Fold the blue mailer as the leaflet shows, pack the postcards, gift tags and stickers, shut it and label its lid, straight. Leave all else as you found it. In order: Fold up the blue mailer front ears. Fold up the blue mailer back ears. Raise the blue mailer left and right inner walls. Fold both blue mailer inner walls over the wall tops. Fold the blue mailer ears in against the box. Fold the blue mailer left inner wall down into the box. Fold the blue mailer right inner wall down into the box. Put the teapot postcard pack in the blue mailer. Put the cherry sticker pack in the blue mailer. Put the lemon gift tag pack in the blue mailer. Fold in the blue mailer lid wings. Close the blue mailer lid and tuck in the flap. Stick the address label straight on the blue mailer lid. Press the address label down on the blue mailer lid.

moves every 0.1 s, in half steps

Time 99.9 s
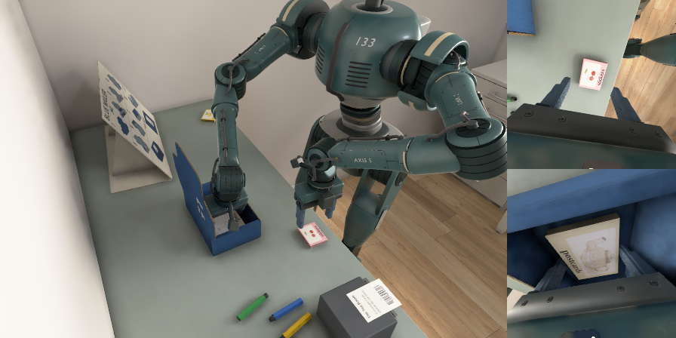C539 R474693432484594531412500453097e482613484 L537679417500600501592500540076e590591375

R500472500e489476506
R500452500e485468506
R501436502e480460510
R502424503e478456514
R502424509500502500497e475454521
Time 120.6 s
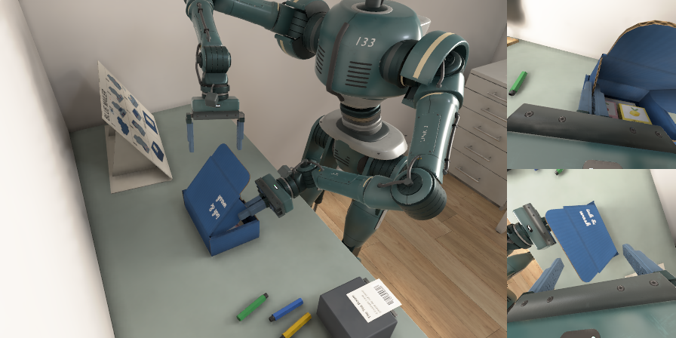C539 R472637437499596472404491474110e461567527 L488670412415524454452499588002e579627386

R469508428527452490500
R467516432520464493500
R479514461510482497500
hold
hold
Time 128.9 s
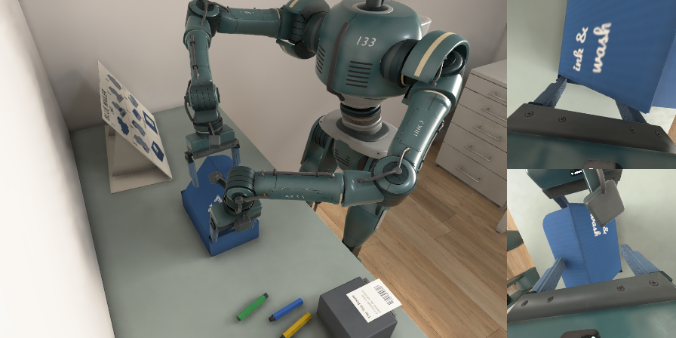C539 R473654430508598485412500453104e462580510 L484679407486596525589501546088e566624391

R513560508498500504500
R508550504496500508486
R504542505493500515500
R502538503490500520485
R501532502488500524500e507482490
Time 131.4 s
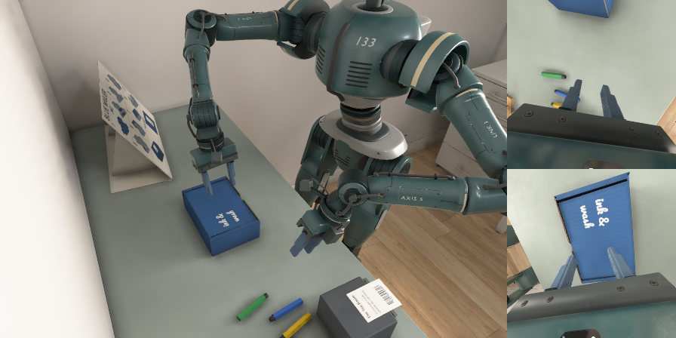C539 R472668437512599488412505453054e460587513 L528677388454588492575543549036e626617380

R431488521498498511460 L579500482472492533500
R439490518500500510500 L570500481474492529500
R458494511499500506500 L563500481476492528500
R484498505500500503500 L556500481478492524500
L550500480479492523500
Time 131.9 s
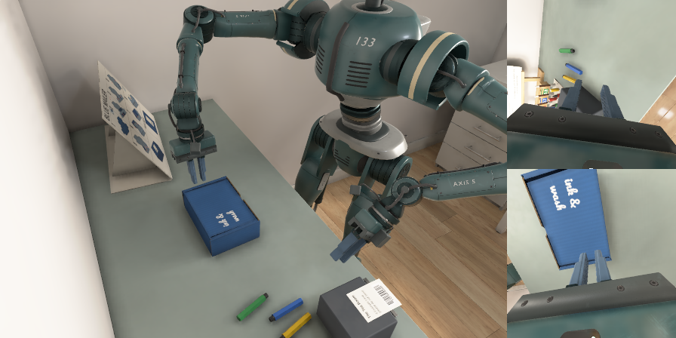C539 R459665441505599487412498453014e459586519 L547677384434568469555573540036e649604387

L547500480479494523500
L550500480478494524500
R500500500 L555498474475492526500
L556494468474490529500
L557494466475492531500
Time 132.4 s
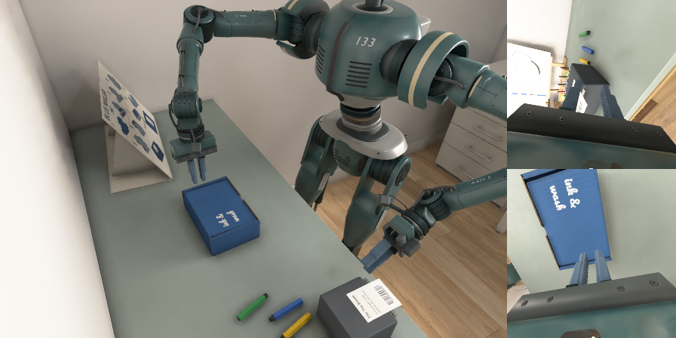C539 R459665441505599487412498453014e459586519 L562676377423542451533591525036e653598389

L555492457475492531500
L552492449476492528500
L536494461483494520500
R500500500 L519496479491498512500
L507498490496498505500
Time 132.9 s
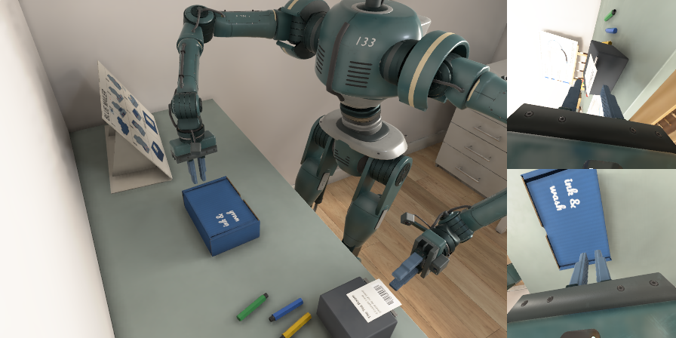C539 R459665441505599487412498453014e459586519 L574674367420515442512599509036e653601390

L502500496498498501500
L500500497
hold
hold
hold
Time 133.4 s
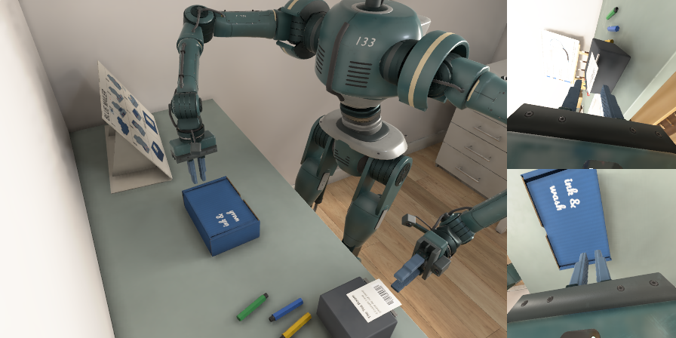C539 R459665441505599487412498453014e459586519 L574674366420514442511599509036e653601390

L487502492
L474506485497500500494
L471508481
L475506483500500500467
L482504486498500501500
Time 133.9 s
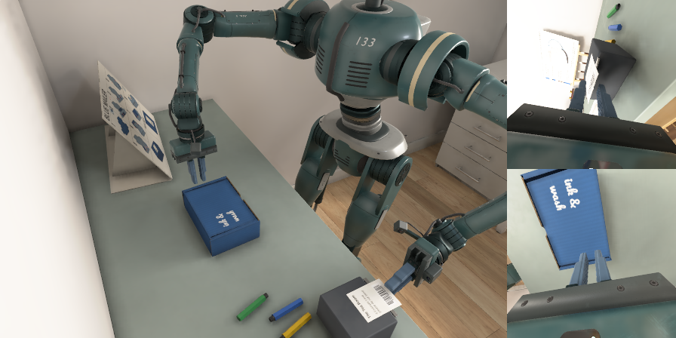C539 R459665441505599487412498453014e459586519 L568675362420513441511599508017e652605389

L490502493498500504500
hold
hold
L500504500
hold
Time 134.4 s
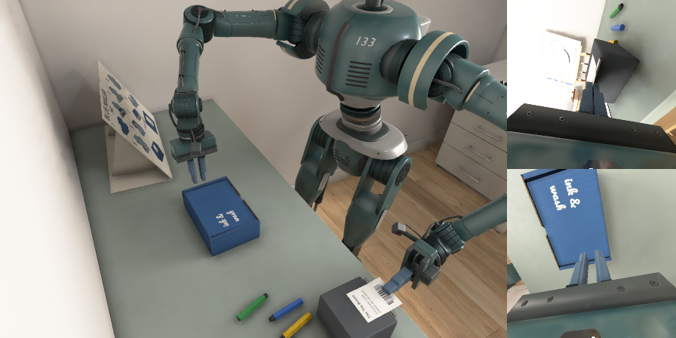C539 R459665441505599487412498453014e459586519 L567675361420511441509599506000e652607389

L501498502502500496500
L505490504504500495500
L508474507504500495500
L505466514
L472476533502500499500
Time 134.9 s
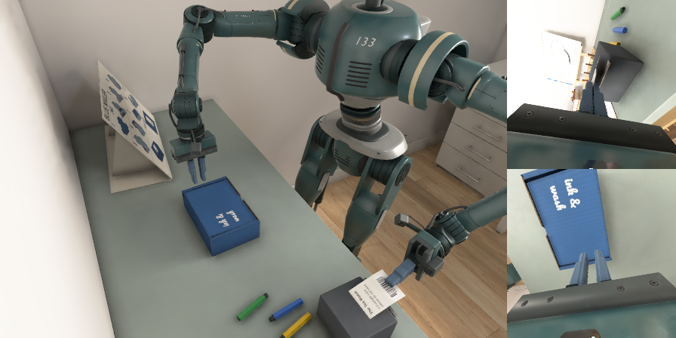C539 R459665441505599487412498453014e459586519 L567670364420515441513599508000e653600389

L438490554
L417496566
L412494573500498500500
L408492578
L407492579
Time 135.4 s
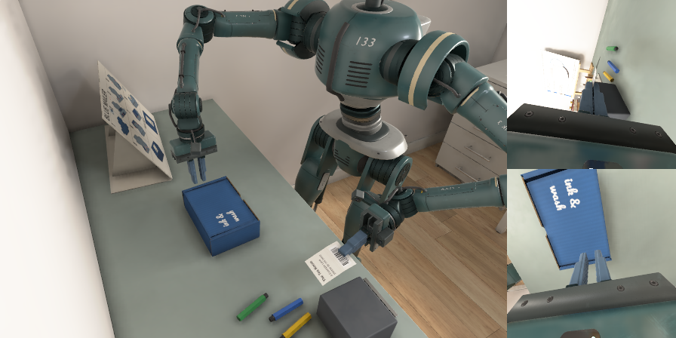C539 R459665441505599487412498453014e459586519 L544668383421516440513599509000e647618390

L402492580
L400490584
L399490585
L400490584e400594539
L401492585e390582546
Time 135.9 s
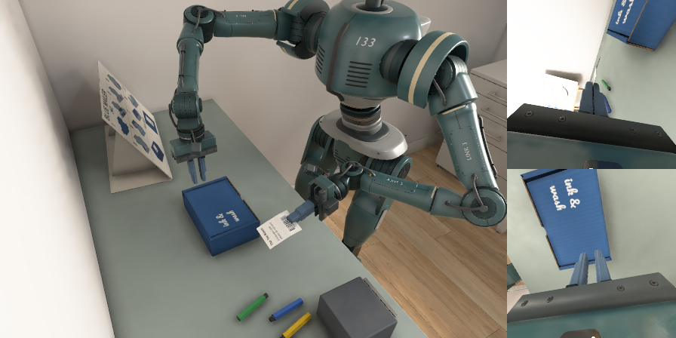C539 R459665441505599487412498453014e459586519 L516666406421516440513599509000e625647398

L401496585502500499500e387572556
L403498584e388560563
L406500585500500500500e393546567
L411502581e399532569
L415506577e408520568
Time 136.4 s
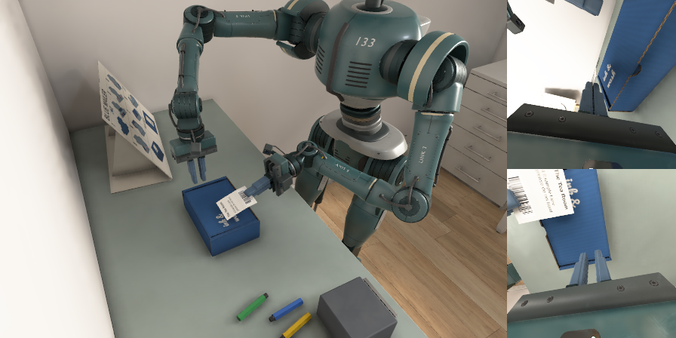C539 R459665441505599487412498453014e459586519 L490666428422516439513599510000e595662415

L422510573502500499500e417512566
L432514563e431504561
L459510538
L485504513
hold
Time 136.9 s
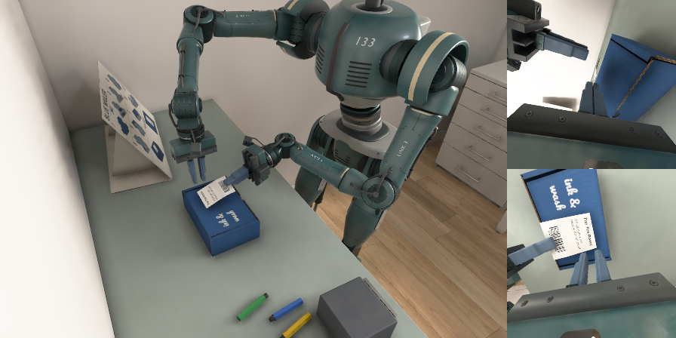C539 R459665441505599487412498453014e459586519 L478669439423517439514599510000e580663428

hold
L500500500
hold
R502502496 L500502500
R511512482 L500514500
R522526466e511510462 L502526499
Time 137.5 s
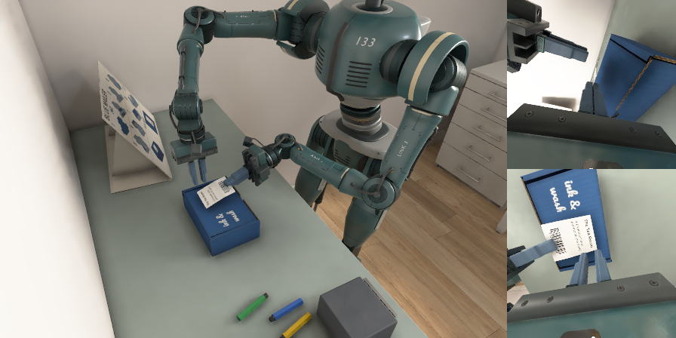C539 R459666440505599487412498453014e459586517 L478669439422517439514599510000e581663428

R522532466 L502528499
R517532473 L500524500
R511532482 L498518501
R508532487 L500512500
R502526493
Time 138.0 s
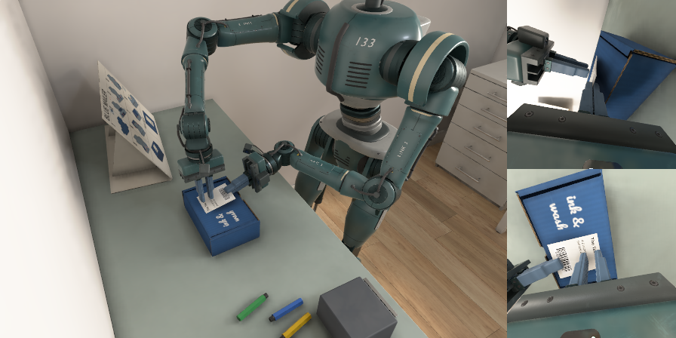C539 R464675432505599487412498453014e462592509 L478676439422517439514599510000e581664429

R502522499 L500502500
R498518501
R500516500 L500500500500500500514
R500516500
hold
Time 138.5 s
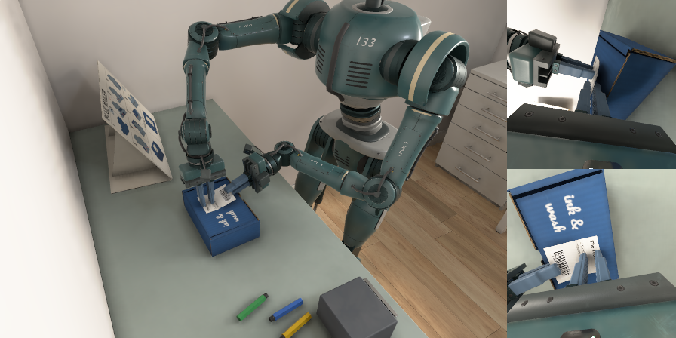C539 R464678432504599487412498453014e462594508 L478676439422517439514599510011e581664429

hold
L500504500
L502502503
L508500507
L519496516
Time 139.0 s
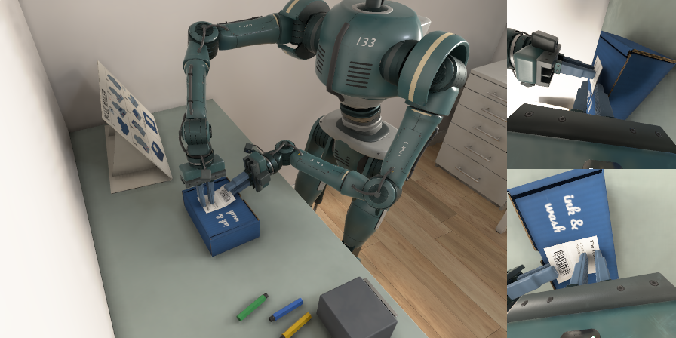C539 R464678432504599487412497453014e462594508 L479675440422517439514599510014e582664429

R500512500 L531494522
R501500502 L540488530
R509490506e499486506 L545486534
R534484519e496474511 L542488534
R558488532 L537490530
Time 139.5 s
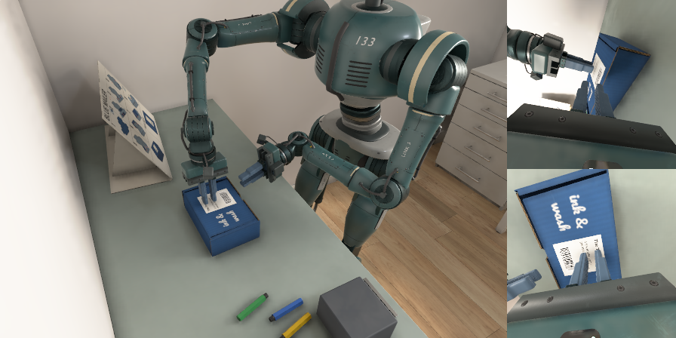C539 R468677434505599487412498453014e462591509 L490673448422518440514598511014e588666432

R547504527 L523494518
R522514513
R509522506 L499502498
R504522502
hold
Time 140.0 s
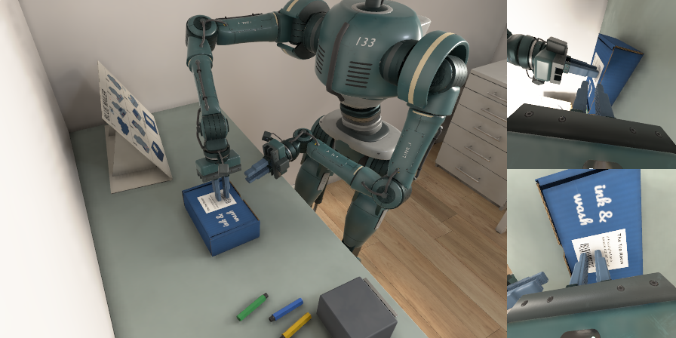C539 R475679437504599487412497453014e461590511 L493672451422517439514598510014e589667433

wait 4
L497500500
hold
hold
hold
R502502499 L500504490504500495526
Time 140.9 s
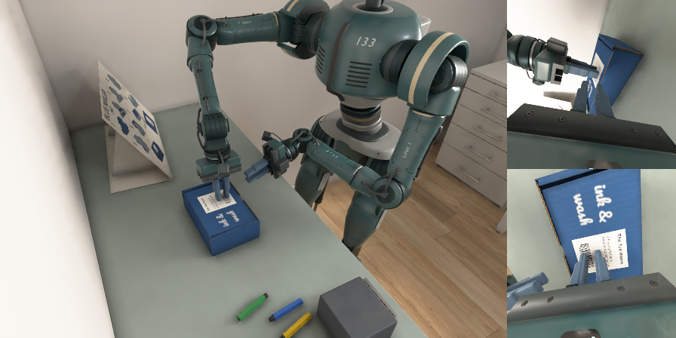C539 R475679437504599487412497453014e461590511 L492672451422517439514599510014e589667433

R503488500500500500510 L500506483504500489540e500496487
R504464502 L502500479506500488540e500494483
R503446508499500498534 L506492478506500488540
R488448531499506496500 L506488478504500489537
R466456555498514494540e484468569 L506484478504500492500
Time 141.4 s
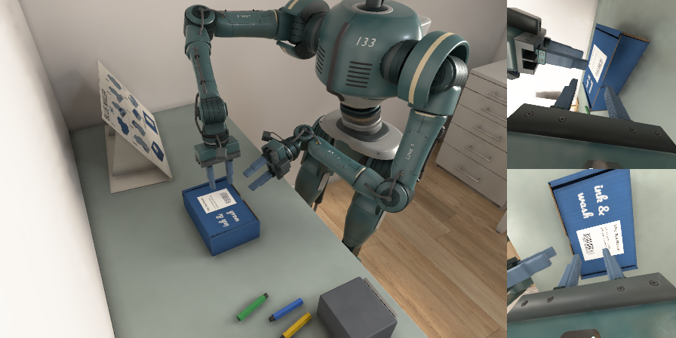C539 R474669441505599486411498455041e459585516 L493671445425528441524596515051e590666429

R453456567497516492535 L509480481504500492500
R450452574497518492540 L511476482504500492500
R448450578498520494500 L512476486504500492500
R447450579500520493500 L513478488504498495500
R447450576498518491500e507486594 L516480491504498495500
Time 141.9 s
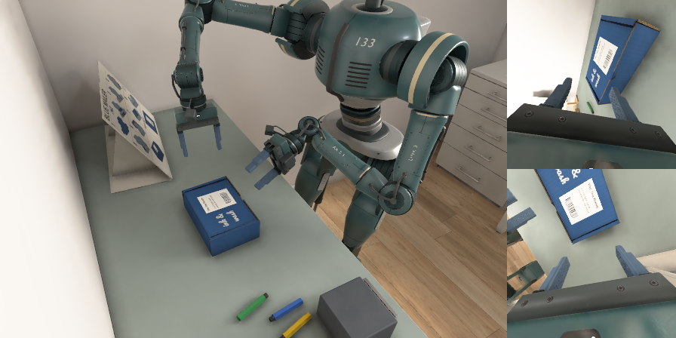C539 R459654463509598482404504473089e457580543 L497664440427536442531593520070e591666426

R447450574497518492500 L517480493504500495500
R452454570498516494500 L516480495502500496500
R458462561498514494500 L514482499502500496500
R473478535499510496500 L510490500500500497500
hold
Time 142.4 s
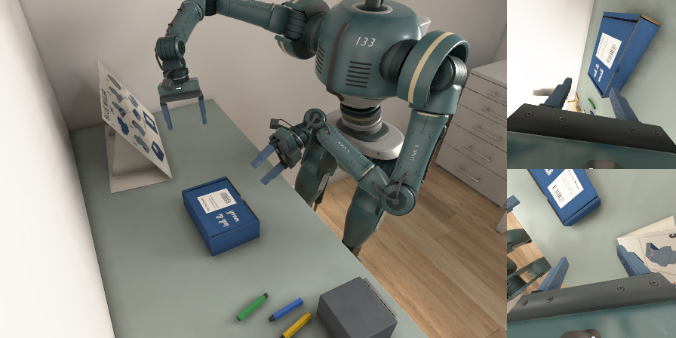C539 R448645478512597478401509485090e460579562 L501660440428540443534592521070e592665425

R500500500
hold
hold
hold
R502502499
hold
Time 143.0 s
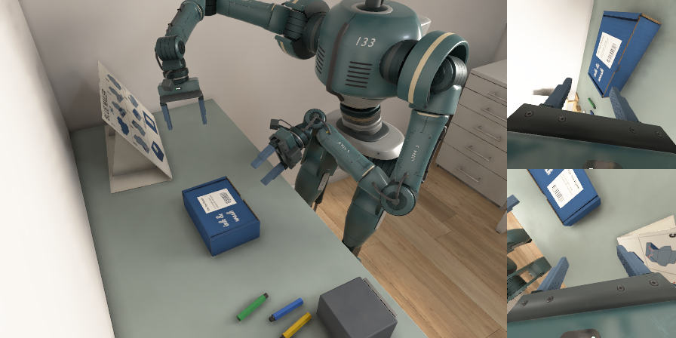C539 R448645478512597478401509485090e460579562 L501660440429540443534592521070e592665425

hold
hold
hold
hold
hold
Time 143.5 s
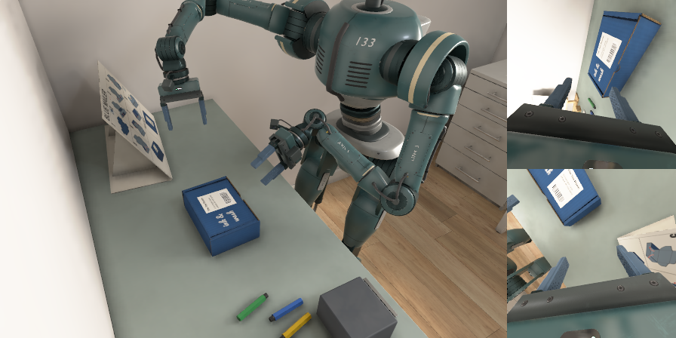C539 R448645478512597479401509485090e460579562 L501660440429540443534592521070e592665425

hold
hold
hold
hold
hold
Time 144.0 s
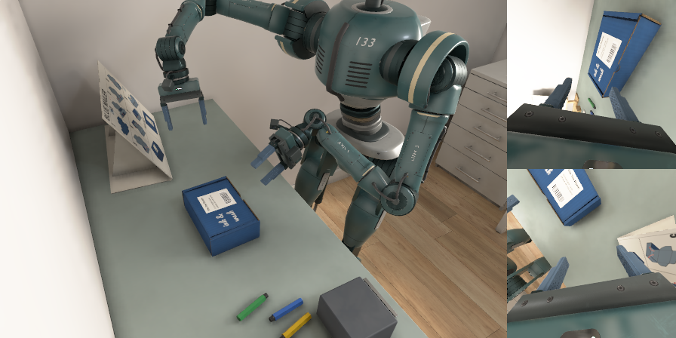C539 R448645478512597479401509485090e460579562 L501660440429540443534592521070e592665425

done
